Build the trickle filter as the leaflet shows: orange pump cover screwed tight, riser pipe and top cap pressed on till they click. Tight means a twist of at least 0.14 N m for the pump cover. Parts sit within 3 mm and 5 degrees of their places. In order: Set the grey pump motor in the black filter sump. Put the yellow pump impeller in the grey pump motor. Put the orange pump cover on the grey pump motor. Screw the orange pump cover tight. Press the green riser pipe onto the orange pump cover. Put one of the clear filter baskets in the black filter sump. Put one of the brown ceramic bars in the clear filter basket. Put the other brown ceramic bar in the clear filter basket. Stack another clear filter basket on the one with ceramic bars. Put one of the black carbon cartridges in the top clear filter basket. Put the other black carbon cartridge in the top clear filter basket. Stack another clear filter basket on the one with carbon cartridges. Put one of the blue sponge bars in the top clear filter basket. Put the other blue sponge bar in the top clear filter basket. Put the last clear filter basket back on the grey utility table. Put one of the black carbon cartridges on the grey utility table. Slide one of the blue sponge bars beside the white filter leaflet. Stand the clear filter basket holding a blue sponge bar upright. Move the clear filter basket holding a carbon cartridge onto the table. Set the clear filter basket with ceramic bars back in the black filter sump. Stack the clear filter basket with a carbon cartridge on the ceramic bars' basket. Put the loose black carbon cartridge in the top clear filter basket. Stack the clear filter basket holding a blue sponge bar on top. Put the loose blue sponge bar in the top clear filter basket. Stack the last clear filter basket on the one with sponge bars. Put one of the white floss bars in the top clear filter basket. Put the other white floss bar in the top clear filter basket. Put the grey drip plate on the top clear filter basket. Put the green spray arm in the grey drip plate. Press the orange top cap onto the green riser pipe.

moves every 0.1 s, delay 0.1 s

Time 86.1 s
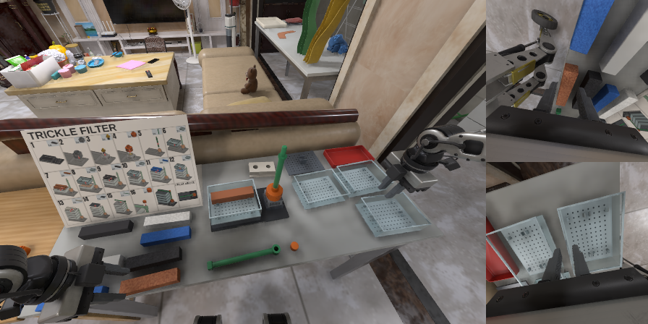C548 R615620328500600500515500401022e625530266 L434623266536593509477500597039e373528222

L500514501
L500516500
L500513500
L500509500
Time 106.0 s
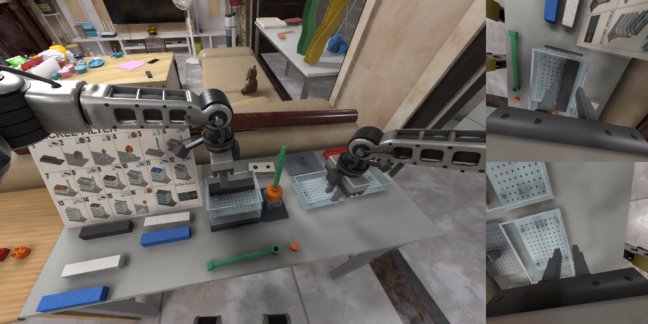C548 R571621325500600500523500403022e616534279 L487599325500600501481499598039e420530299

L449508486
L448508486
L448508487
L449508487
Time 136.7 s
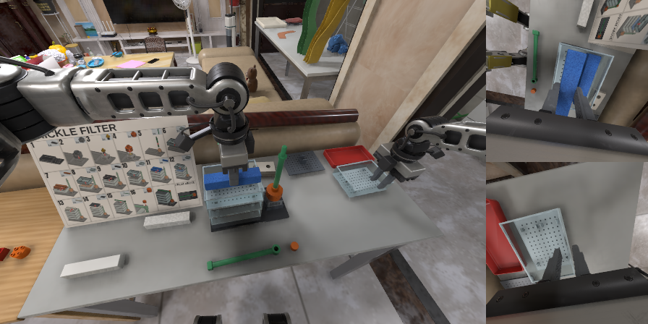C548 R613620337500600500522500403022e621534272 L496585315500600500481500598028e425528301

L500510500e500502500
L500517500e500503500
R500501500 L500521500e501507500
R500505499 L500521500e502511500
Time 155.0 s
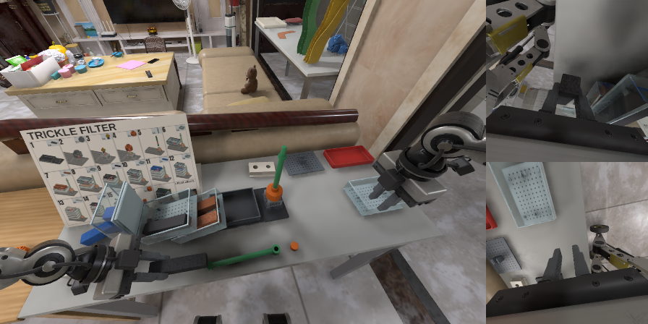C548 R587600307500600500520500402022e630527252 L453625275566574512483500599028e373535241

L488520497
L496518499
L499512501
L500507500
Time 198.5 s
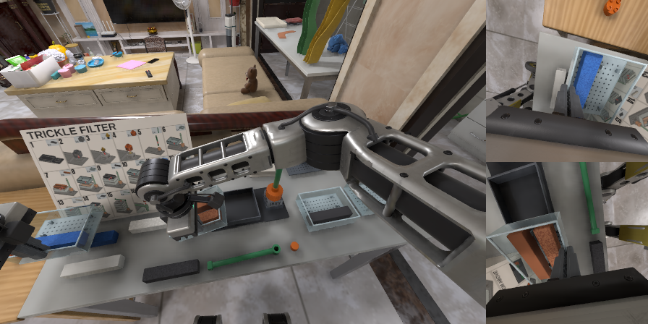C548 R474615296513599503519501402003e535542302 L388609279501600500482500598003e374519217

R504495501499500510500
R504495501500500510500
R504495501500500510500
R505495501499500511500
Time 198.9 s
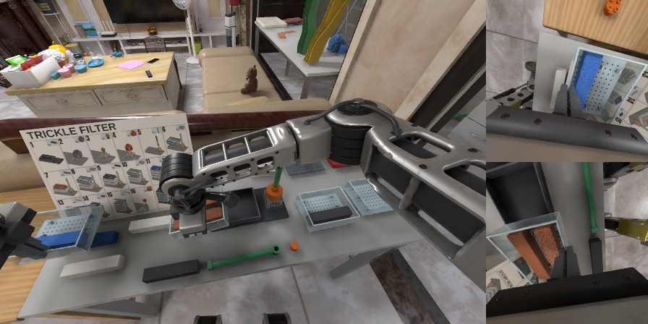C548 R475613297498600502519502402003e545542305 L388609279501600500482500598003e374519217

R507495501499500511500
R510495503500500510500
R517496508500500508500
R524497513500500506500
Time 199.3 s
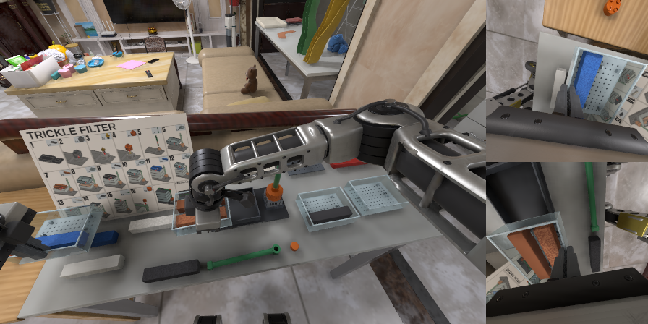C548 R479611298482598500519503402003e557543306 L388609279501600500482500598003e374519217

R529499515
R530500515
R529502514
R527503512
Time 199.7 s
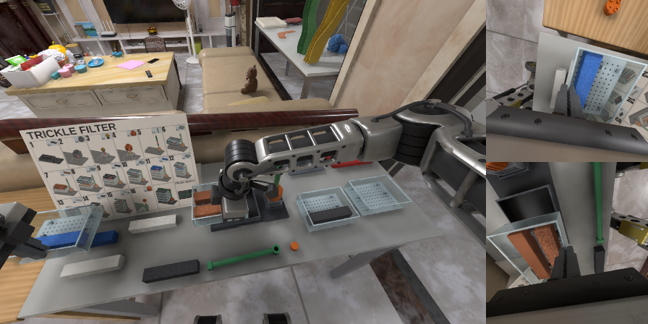C548 R491611304479598500519504402003e572543305 L388609279500600500482500598003e374519217

R521504509
R515503506e512496497
R507501503
R502499501
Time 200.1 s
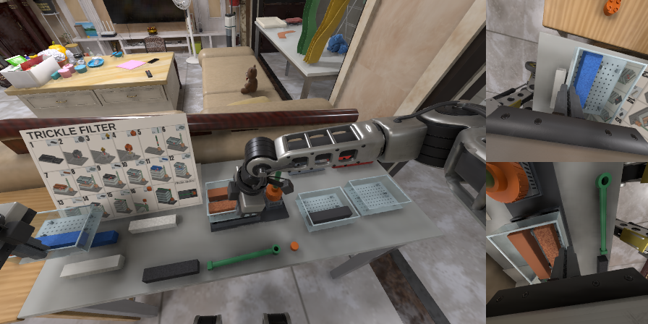C548 R499613308479598500519504402003e580542303 L388609279500600500482500598003e374519217

hold
R500499500
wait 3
R500503500501500501500
R500506500501499501500
R500508500
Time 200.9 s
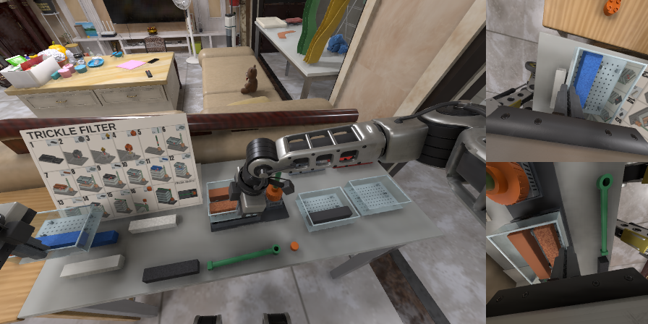C548 R500615308479598500519504402003e581542302 L388609279500600500482500598003e374519217

R500508500
R500507500501500501500
R500505500
hold
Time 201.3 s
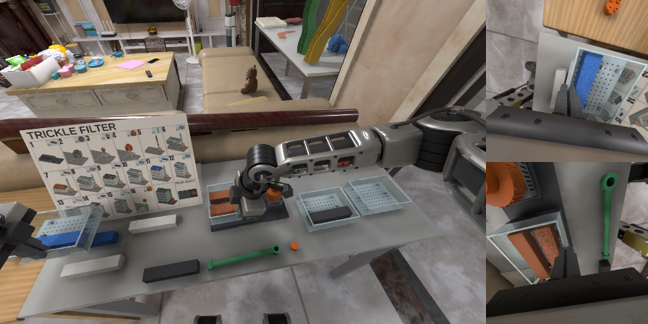C548 R499618308478598500519504402003e581544302 L388609279500600500482500598003e374519217

hold
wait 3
R500501500500500500514
R500501500500500500511
hold
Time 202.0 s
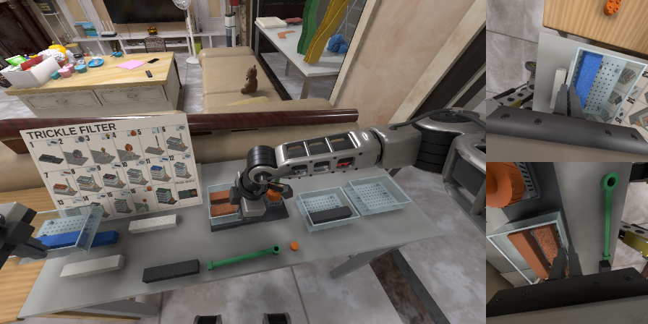C548 R499619308478598500519504402017e580544302 L388609279500600500482500598003e374519218

hold
hold
hold
R500495500
R500489500
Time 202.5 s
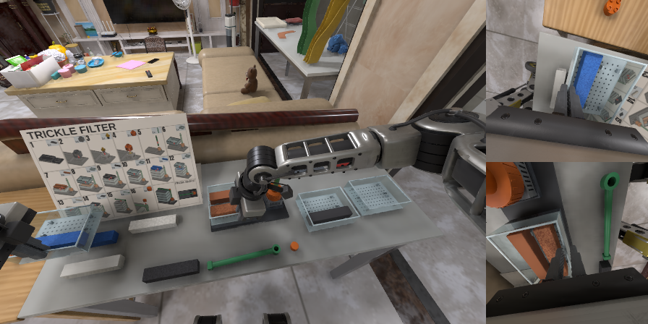C548 R500619308478598500519504402014e580544302 L388609279500600500482500598003e374519218

R499485504500500499500
R497485509500500497520
R492489519500500493500
R489495527500500490500
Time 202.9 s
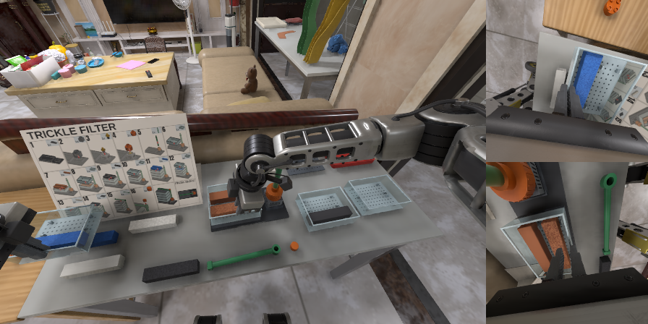C548 R498613311481598500519504402014e579541303 L388609279500600500482500598003e374519218

R487500532500500489500
R488503531500500490500
R491503523500500492500
R495503514501500495500
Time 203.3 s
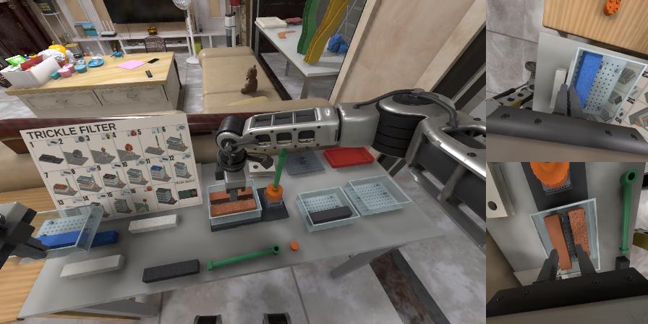C548 R493613324497600500520500402034e565539306 L388609279500600500482500598003e374519217

R498502507
hold
R500500500500500500500
hold
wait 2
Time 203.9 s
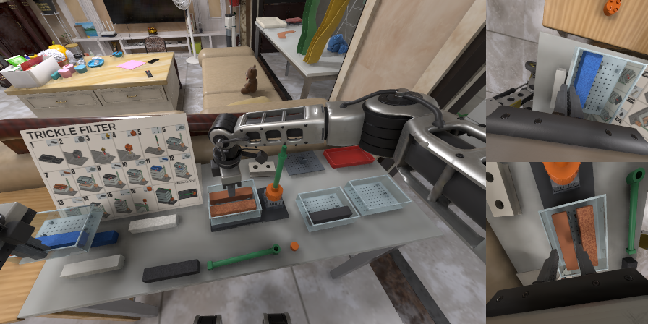C548 R492613326500600500520500402034e559539307 L388609279500600500482500598003e374519218

hold
R500505500
R500510500
R500514500
R500515500
R500513500
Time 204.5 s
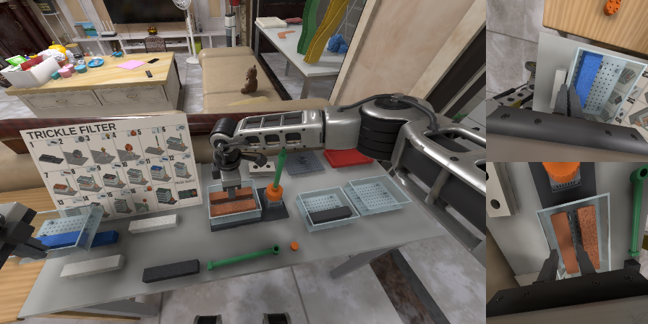C548 R492617326500600500520500402034e559541306 L388609279500600500482500598003e374519218

R500510500
R500506500
hold
hold
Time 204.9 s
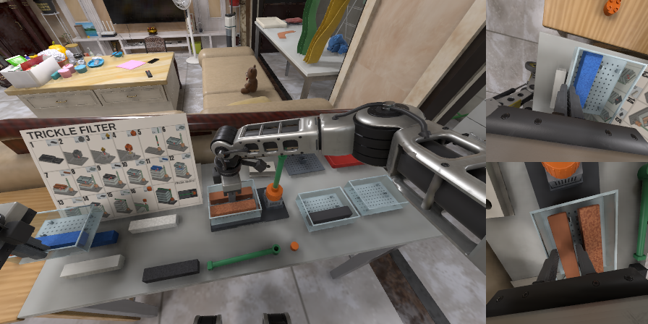C548 R492622326500600500520500402034e558544306 L388609279500600500482500598003e374519218

hold
hold
R500500500500500500466
hold
R500500500
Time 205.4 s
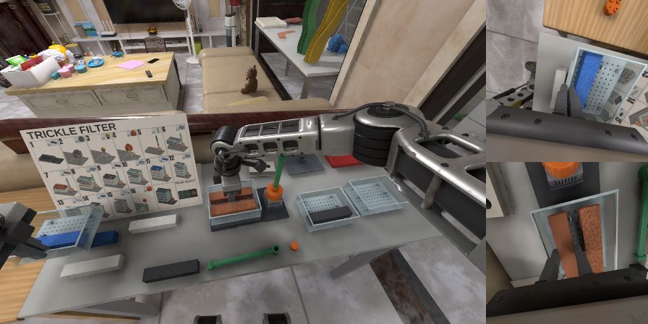C548 R492622326500600500520500402029e558544306 L388609279500600500482500598003e374519218

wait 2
R501499500
R502498500
R502499501
R502500501
hold
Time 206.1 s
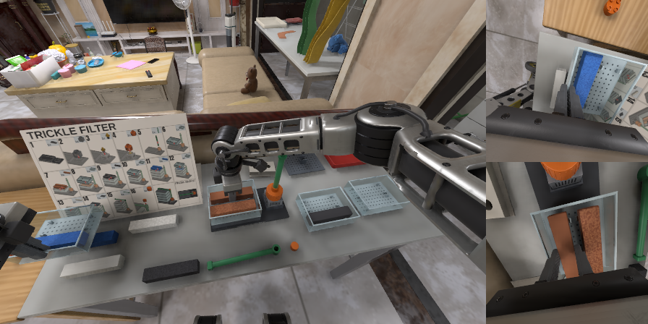C548 R493621326500600500520500402029e558544306 L388609279500600500482500598003e374519217

hold
R500500500
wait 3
R500500500500500500515
hold
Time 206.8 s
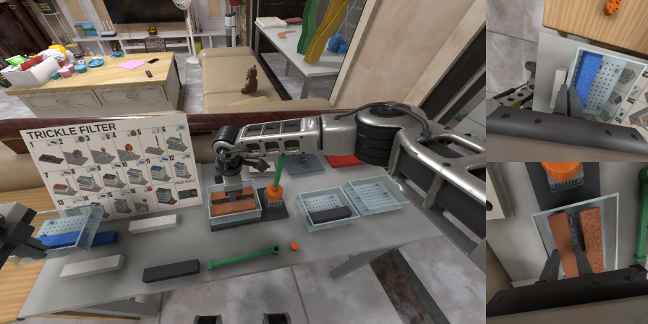C548 R493622326500600500520500402029e559544306 L388609279500600500482500598003e374519217

hold
R500500502501500500488
hold
R500500502500500500500
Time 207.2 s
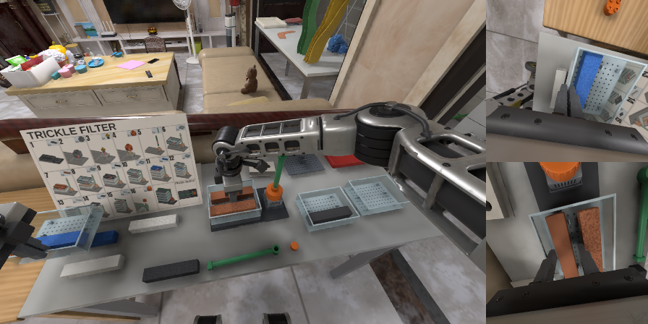C548 R493622326500600501520501402030e559544306 L388609279500600500482500598003e374519218

hold
hold
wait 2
R500493499500500500504
R500486499
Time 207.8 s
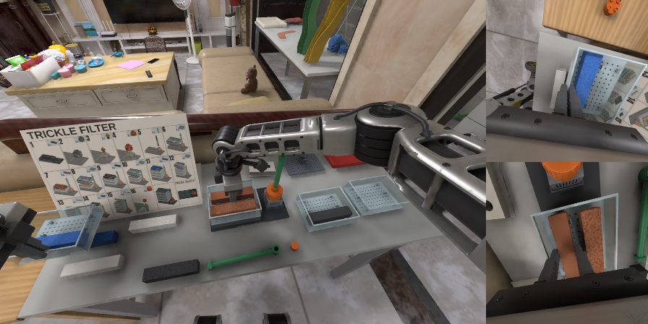C548 R493622327500600500520500402030e559544306 L388609279500600500482500598003e374519218

R501480498
R501479493
R502485482
R503494472
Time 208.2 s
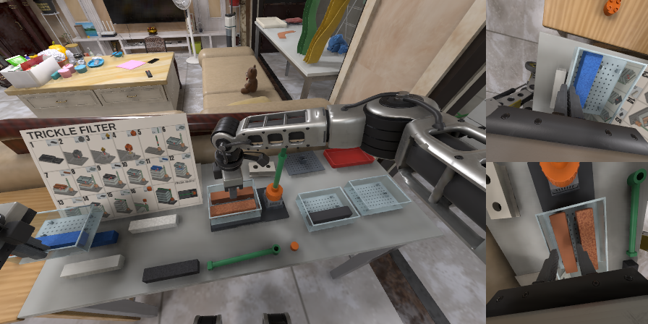C548 R493614325500600500520500402034e561540307 L388609279500600500482500598003e374519217

R503500475
R502503483
R501503491
hold
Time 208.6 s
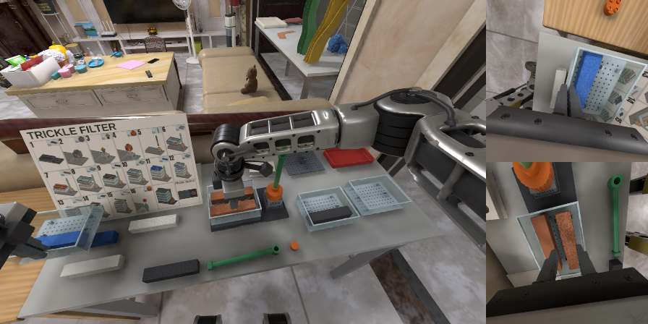C548 R494613315500600501520501402034e564539306 L388609279500600500482500598003e374519218

hold
hold
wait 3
R500505500
R500510501
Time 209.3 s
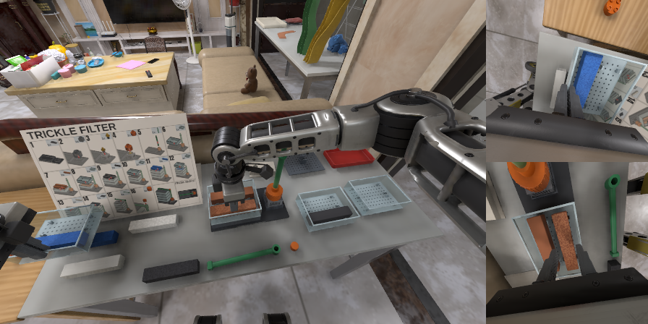C548 R495613314500600500520500402034e564539306 L388609279500600500482500598003e374519218

R500514501
R499516500
R500514500
R500510500
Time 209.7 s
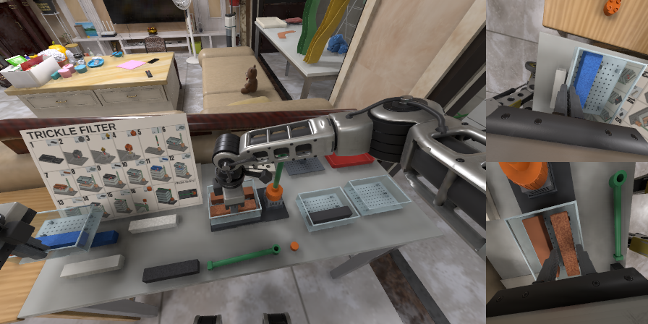C548 R494619315500600500520500402034e563542306 L388609279500600500482500598003e374519218

R500505500
hold
R500500500
hold
R500500500500501500466
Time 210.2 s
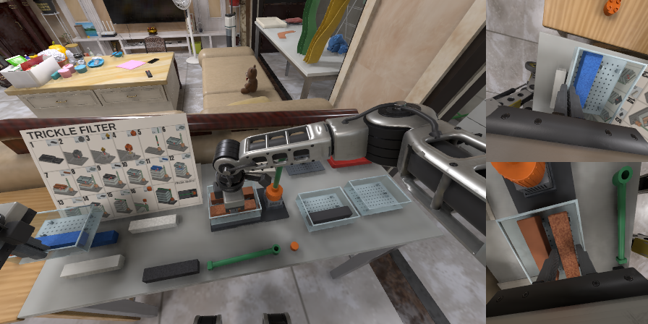C548 R494622315500600500520500402034e562544306 L388609279500600500482500598003e374519218

hold
R500500500500500500500
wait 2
R501499500
R502498500
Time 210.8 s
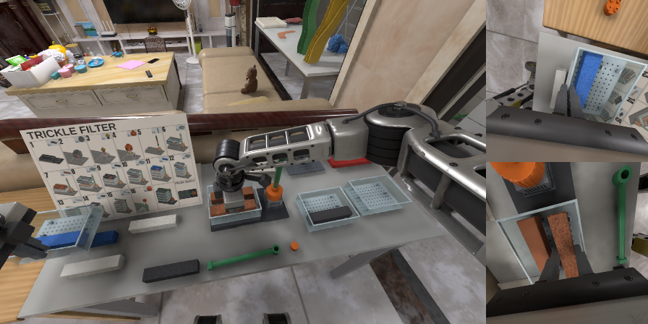C548 R494622315500600500519500402029e562544306 L388609279500600500482500598003e374519218

R502499501
R502501501
hold
hold
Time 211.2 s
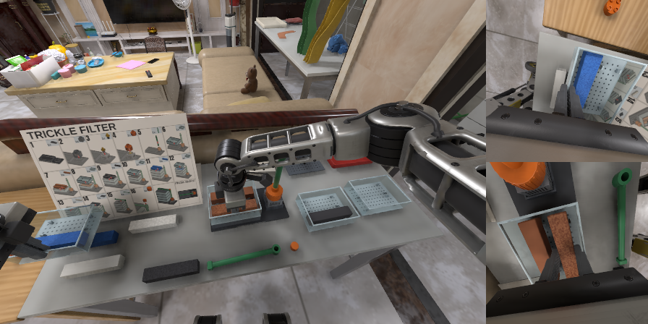C548 R495622315500600500519500402029e563544306 L388609279500600500482500598003e374519218

hold
R501500500500500500515
hold
hold
R500500498499500500488
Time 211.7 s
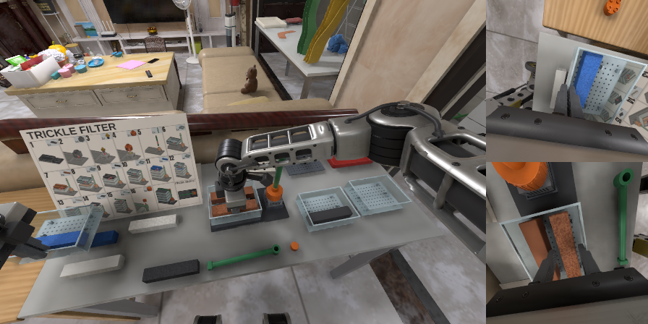C548 R495622315500600501519501402042e563543305 L388609279500600500482500598003e374519217

hold
hold
hold
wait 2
R500494500500500500504
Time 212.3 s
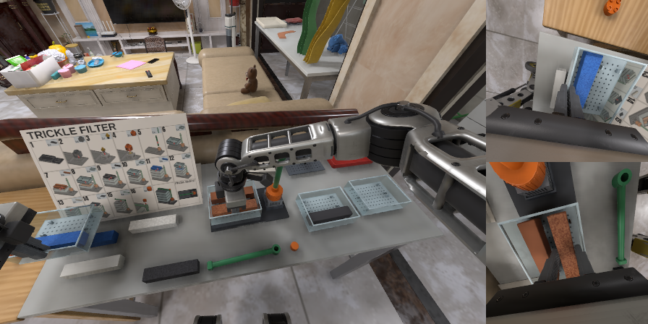C548 R495622315500600500519500402030e563544306 L388609279500600500482500598003e374519218

R500486500
R500474500
R502466498e506478503
R511470490
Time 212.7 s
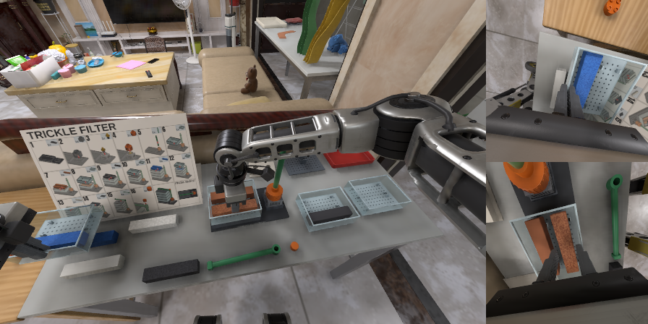C548 R495613315500600500519500402034e564540306 L388609279500600500482500598003e374519217

R521480480500500500488
R531492472
R538500469
R544505473
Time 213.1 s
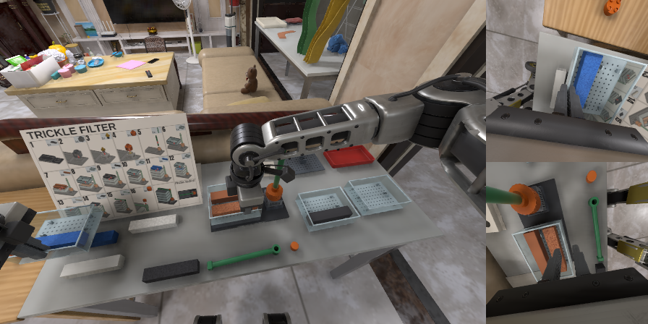C548 R506606306499600500519501402022e574534306 L388609279501600500482500598003e374519217

R549506482
R552507494
R552507504
R552507509
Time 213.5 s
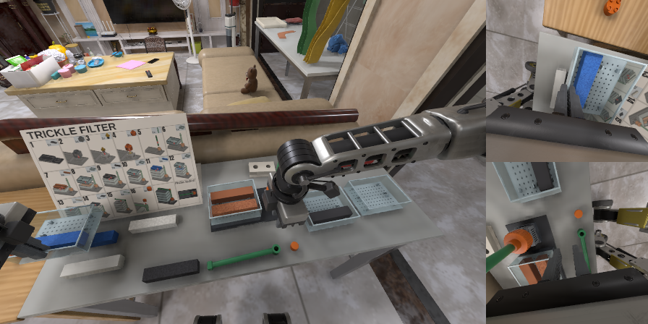C548 R527609300499600500519501402022e594533298 L388609279501600500482500598003e374519217

R552507512e539493469
R552507513
R552507514
R548507520
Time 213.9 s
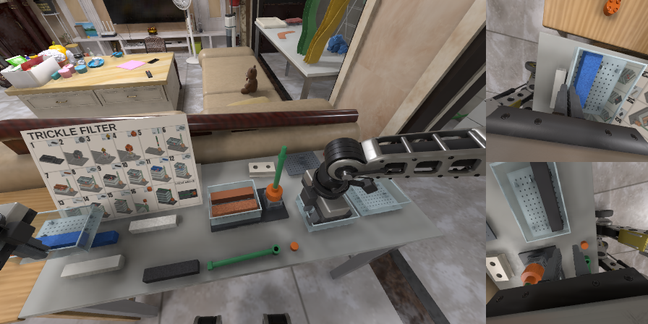C548 R550612305499600500519500402022e612532284 L388609279500600500482500598003e374519218

R541506529
R527504540
R514504547
R505505545
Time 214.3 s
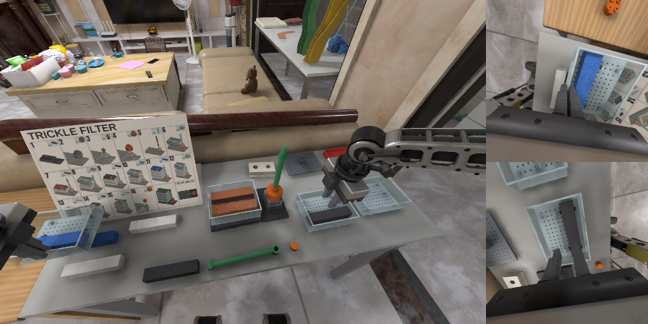C548 R565615320499600500519500402022e618531277 L388609279500600500482500598003e374519218

R501508535e483501520
R500511520e488504513
R500512508e494505506
R500509502
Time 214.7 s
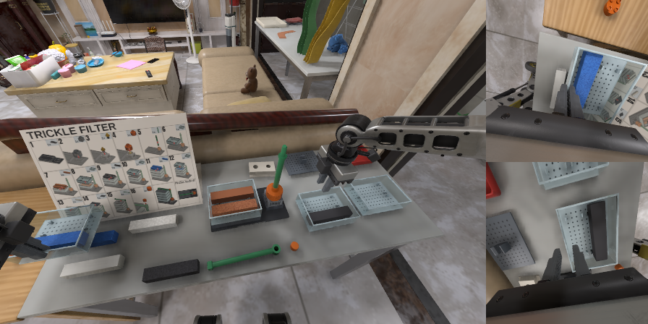C548 R566618332500600500519500402022e611533285 L388609279500600500482500598003e374519217

hold
R500500500
hold
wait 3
R500504500
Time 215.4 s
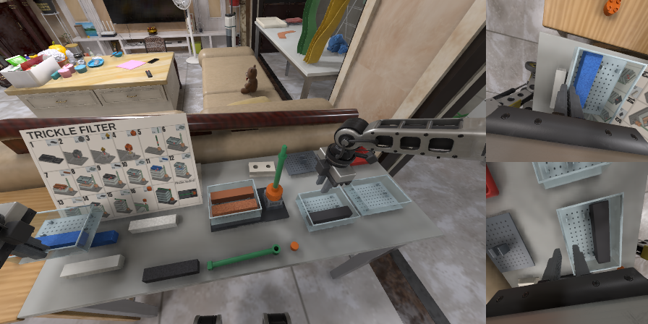C548 R565620332500600500519500402022e611533285 L388609279500600500482500598003e374519217

R500510500
R500517500
R500520500
R500516500
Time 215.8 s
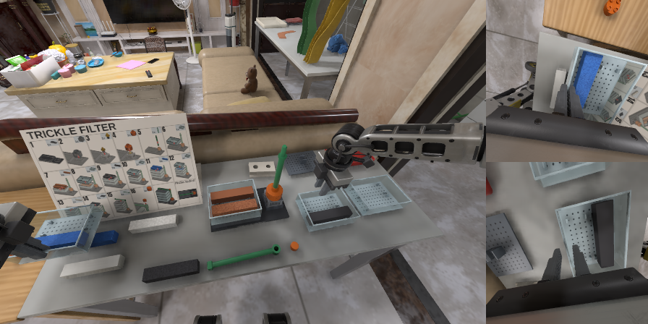C548 R565625332500600500519500402022e610535286 L388609279500600500482500598003e374519217

R500510500
hold
hold
R500500500500500500478
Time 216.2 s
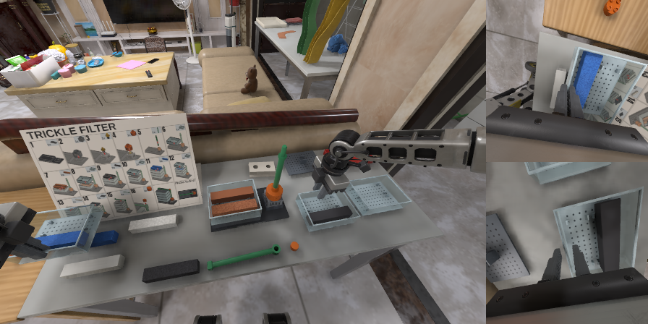C548 R565629332500600500519500402022e609538287 L388609279500600500482500598003e374519217

hold
hold
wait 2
R500494500
R500486500
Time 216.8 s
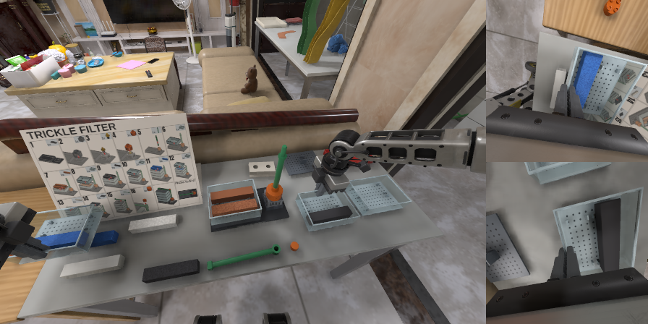C548 R565629332500600500519500402003e609538287 L388609279500600500482500598003e374519217

R500474500
R499466499
R500470499
R500481500
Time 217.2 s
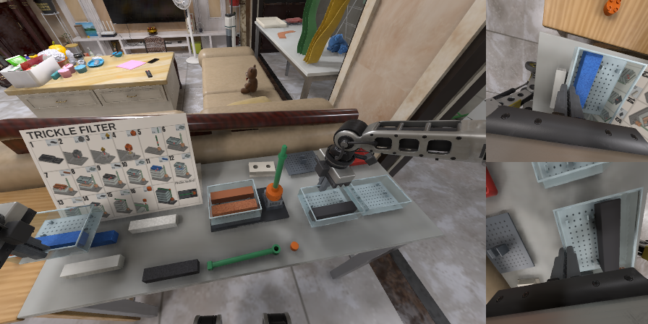C548 R565619332500600500519501402003e611533285 L388609279500600500482500598003e374519217

R500491500
R500497500
hold
hold
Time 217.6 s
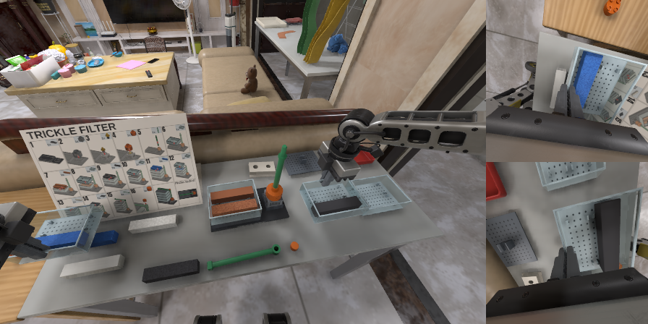C548 R565614332500600500519500402003e612531284 L388609279500600500482500598003e374519217

hold
R499499494
R497499486
R494498474
R491498463e511494488
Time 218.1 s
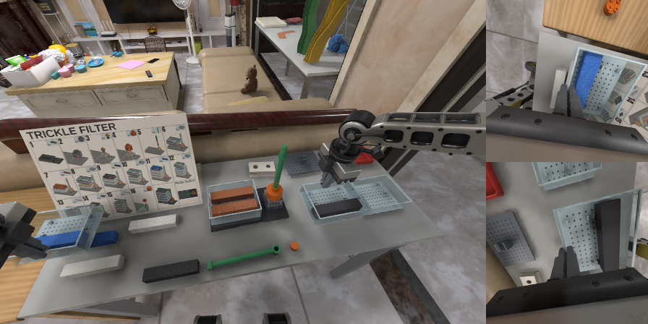C548 R565614329500600500519500402003e613531283 L388609279500600500482500598003e374519217

R486497456
R480496454
R471493460
R461491469
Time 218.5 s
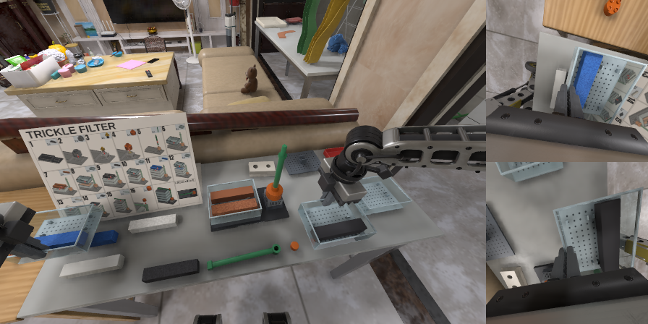C548 R559612312500600501519501402003e617530278 L388608279500600500482500598003e374519217

R453490482
R450490492
R449489499
R448488501e455496533
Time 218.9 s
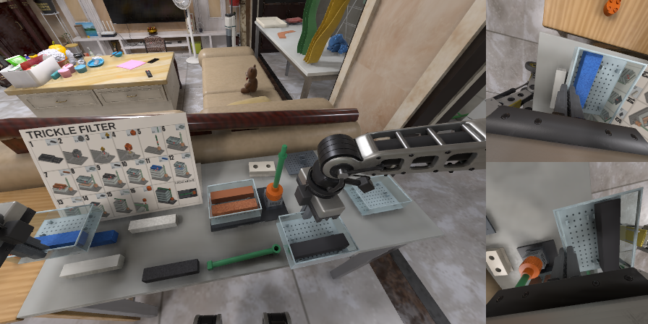C548 R540608303500600500519500402003e607530289 L388608279500600500482500598003e374519217

R448488503
R449488506
R451489513
R454489522
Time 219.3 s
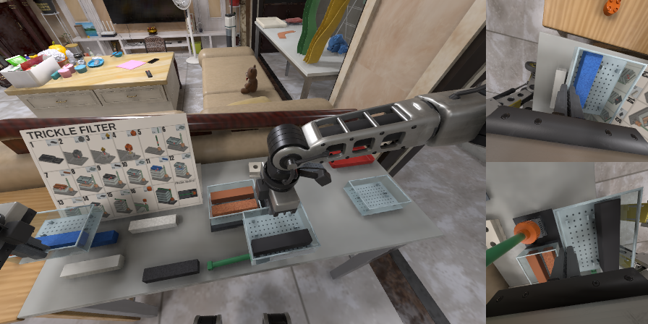C548 R518604304500600500519500402003e587530301 L388609279500600500482500598003e374519217

R461491532
R468492539500500500500
R474493544
R478495544
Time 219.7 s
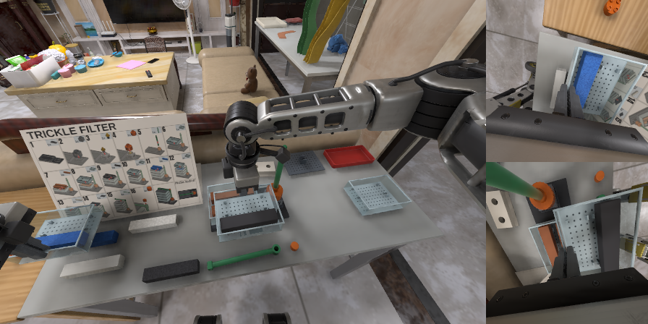C548 R500600317500600500519499402003e570530307 L388609279500600500482500598003e374519217

R484504537
R488511527
R494515515
R499513505
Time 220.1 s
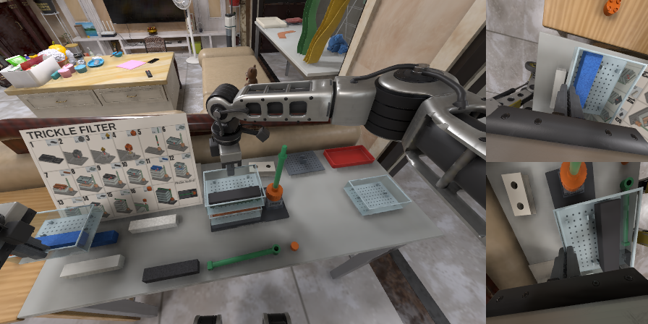C548 R492601332500600499519499402003e558532307 L388609279500600500482500598003e374519217

R501508500
hold
hold
hold
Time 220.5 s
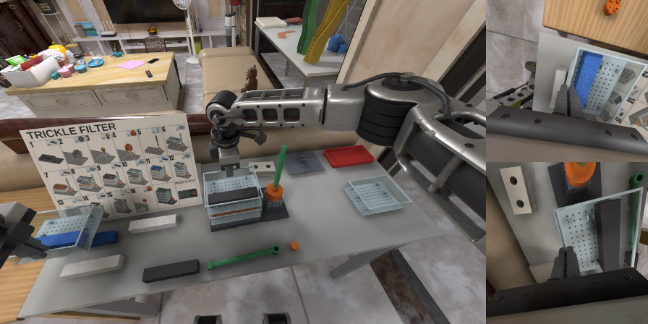C548 R492605334500600500519500402003e557534307 L388609279500600500482500598003e374519217

hold
R500500500
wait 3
R501503500
R501506500499500500500
R501509500
R500509499
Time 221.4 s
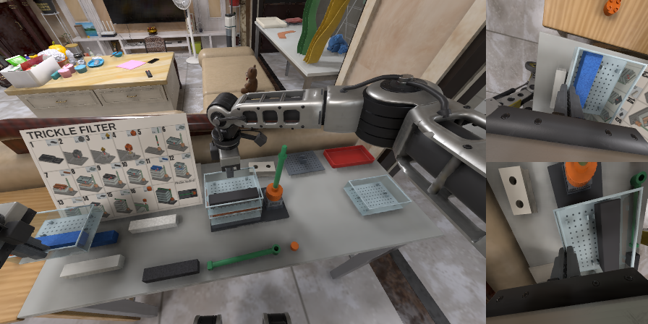C548 R492606334500600500519500402003e557535307 L388609279500600500482500598003e374519217

R500507499
R500505500
hold
hold
